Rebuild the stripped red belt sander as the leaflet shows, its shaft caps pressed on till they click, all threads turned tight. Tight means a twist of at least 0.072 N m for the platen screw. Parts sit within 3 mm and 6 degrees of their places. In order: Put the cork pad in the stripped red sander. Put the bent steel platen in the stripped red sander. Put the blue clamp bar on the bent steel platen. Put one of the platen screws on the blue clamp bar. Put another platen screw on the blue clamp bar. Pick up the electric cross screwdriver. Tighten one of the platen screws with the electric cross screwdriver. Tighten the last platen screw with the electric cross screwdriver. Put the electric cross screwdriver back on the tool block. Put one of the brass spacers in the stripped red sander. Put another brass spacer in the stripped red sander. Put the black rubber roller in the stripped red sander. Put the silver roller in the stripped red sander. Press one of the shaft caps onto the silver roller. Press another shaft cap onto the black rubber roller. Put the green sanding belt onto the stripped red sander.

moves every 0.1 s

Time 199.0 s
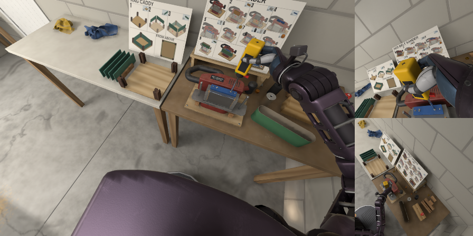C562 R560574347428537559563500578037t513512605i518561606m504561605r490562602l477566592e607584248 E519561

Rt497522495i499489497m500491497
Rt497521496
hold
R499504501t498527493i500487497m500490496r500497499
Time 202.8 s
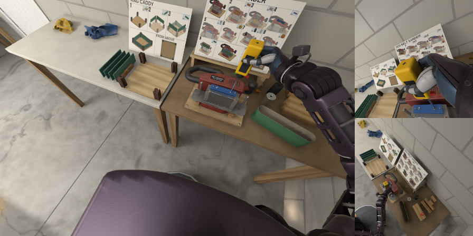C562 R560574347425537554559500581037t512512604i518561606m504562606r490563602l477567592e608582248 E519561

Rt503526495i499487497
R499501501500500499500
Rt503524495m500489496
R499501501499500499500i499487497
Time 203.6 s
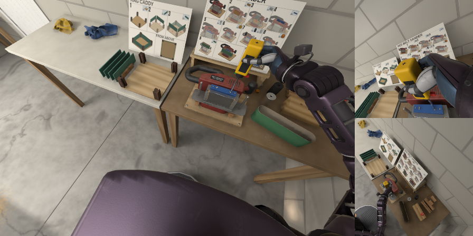C562 R560574347423537552555500583037t512512604i518561606m504562606r490563602l477567592e608581247 E519561

R499500500500500500500
R499499500500499500500
hold
R499498500
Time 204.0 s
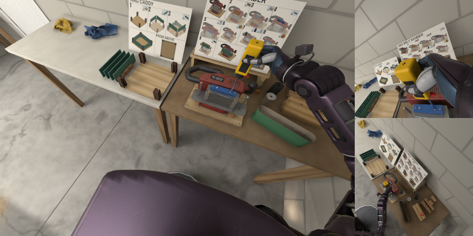C562 R560574347422536550554500584037t512512604i518561606m504562606r490563602l477567592e609580247 E519561

R499497500500500499500
R499495500
R499492500
R499487499
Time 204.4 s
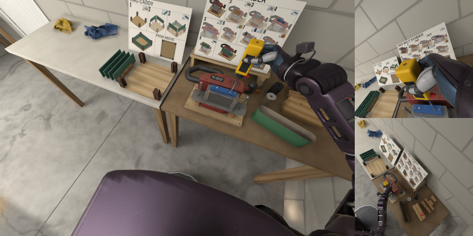C562 R560573347422538550554501584037t511512604i517561606m503562606r490563602l477567592e609580247 E519561

R498484498
R498491498t504523496i500488497r500497499
hold
hold
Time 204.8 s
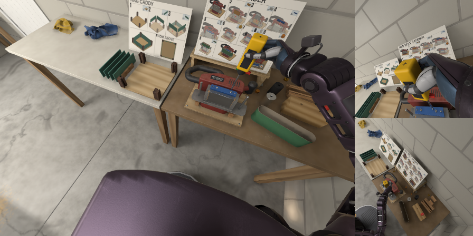C562 R560569347422537550554500584037t513511605i517561606m503561605r490561602l477567592e609578248 E519561

hold
R486497505t502527494i500488497
R474495510
R467495514499501499500e486504528
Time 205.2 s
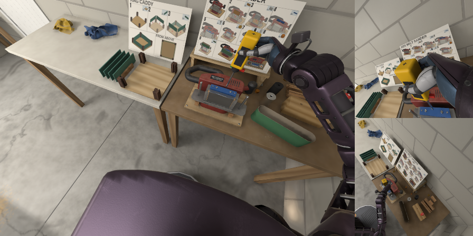C562 R553568350422537550554500584037t513512605i517561605m503561605r490561602l477567592e606580253 E519561

R469495513
R478498509
R488501504
R494503500
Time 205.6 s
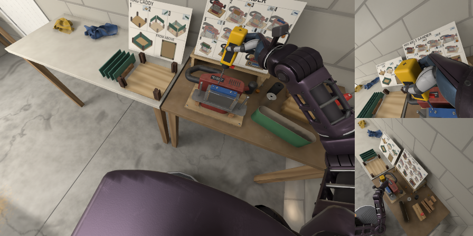C562 R546568353423538551555500584037t513512605i517561605m503561605r490561602l477567592e602581261 E519561

R497502499t501528493i500487497
R498502499
Rt501527494
hold
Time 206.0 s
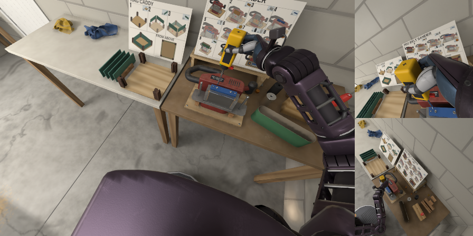C562 R546570353423538551555500584037t512512605i517561605m503561605r490562602l477567592e601582261 E519561

Rt502525494i500488497
Rt502524495i500489497
Rt502522496i500490498m501491497r500499500
hold
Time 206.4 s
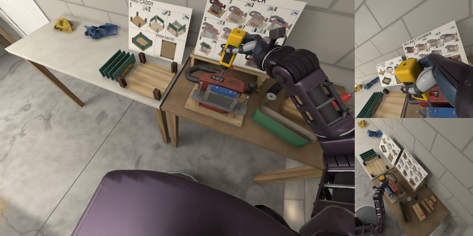C562 R546569353423538551555500584037t512511605i517561605m504561605r490562602l477567592e601582261 E519561

hold
R499501498
R500504497
R500505496
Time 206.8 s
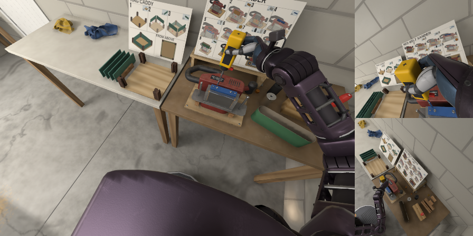C562 R546571353423538551555500583037t512511605i517561605m504561605r490562602l477567592e602583260 E519561

R500505497
R499504499
R498503500
R498502500
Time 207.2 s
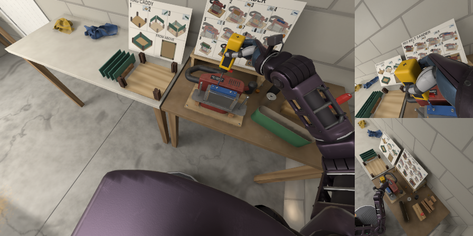C562 R546573353423538551555500584037t512511605i517561605m504561605r490562602l477567592e602584259 E519561

R498502499
hold
R499501499499500499500t502524496i500489498
hold
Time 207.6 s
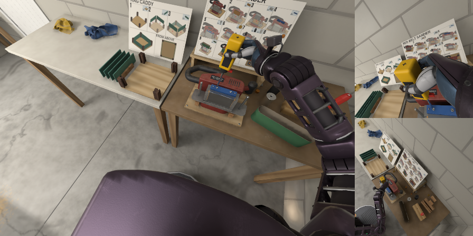C562 R546573353423539551555500584037t513512605i518561606m504561605r490562602l477567592e602584259 E519561

hold
R498501500
Rt501522496
hold
hold
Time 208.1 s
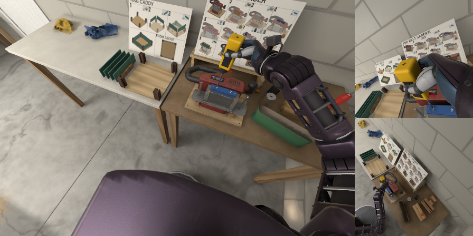C562 R546573353423539551555500584037t513512605i518561606m504561605r490562602l477567592e602584259 E519561

R499498500t501520496i499490498m499491497
R499495500
R499492500
R498491499t502522496
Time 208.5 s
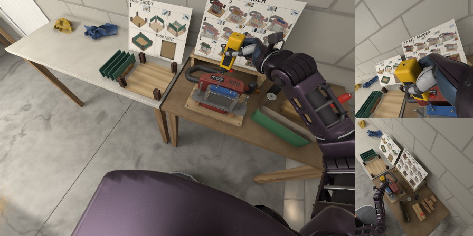C562 R546572353423539551555500584037t513511605i517561606m503561605r490562602l477567592e602583260 E519561

R498494498t502527493i500487497m501490496r500498500
Rt503529493i500486497m501489496
Rt502527493
Rt502526494i500487497r500497499
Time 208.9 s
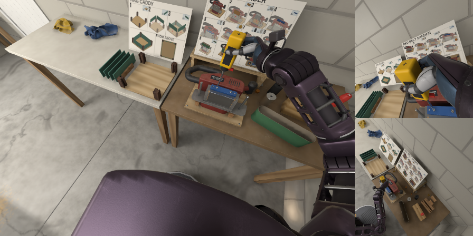C562 R546571353423539551555500584037t513512605i517561606m504561605r489562602l477567592e602583260 E519561

Rt502523495i500488497m500490496
R499501499t502522496i500489498r500498500
R499503499t501521496i500490498m500491497r500499500
R499504500t501520496
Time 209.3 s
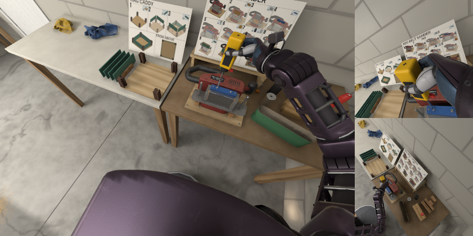C562 R546572353423539551555500584037t513512605i517561606m503561605r489562602l477567592e602583260 E519561

R498503500r500498500
R498502500
R498502500t502523496i500489498
R499501499t502528493i500487496m501490496r500497499
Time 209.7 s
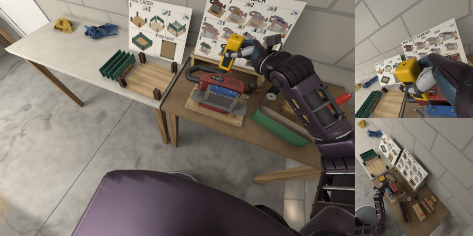C562 R546573353423539551555500584037t512512605i517561606m503561605r489561602l477567592e601584260 E519561

R499500499t502530492i500486496m501489496
hold
Rt502532491i500485496
R498499499t502530492
Rt502529493i500486497
Rt502527494i500487498r500498500
Rt501525495i500488498m500490497
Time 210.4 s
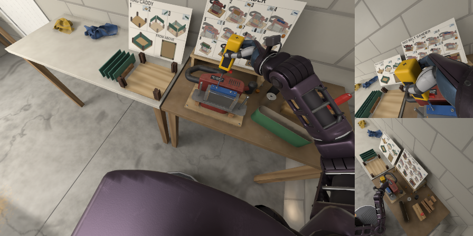C562 R546574353423539551555500584037t513512605i517561605m504561605r489561602l477567592e601584259 E519561

R499499499t501520496i500491498m500492497r500499500
R499500499t501517497i500492498l500501500
R499502499t501515498i500493499m500493498
R499504499t501517497i500492498
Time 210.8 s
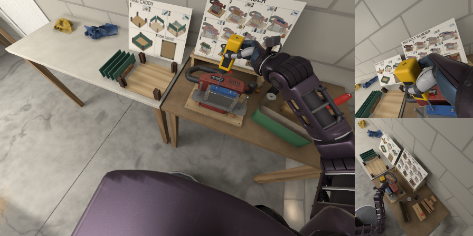C562 R546574353423539551555500584037t513511605i518561606m503561605r489562602l477567592e601584259 E519561

R499505499500500500500t501526494i500488497m500491497r500498499
Rt501532491i500485496m500489496r500497499
Rt501535489i499483495m500488496
Rt501536489i499482495m500487496l500499500
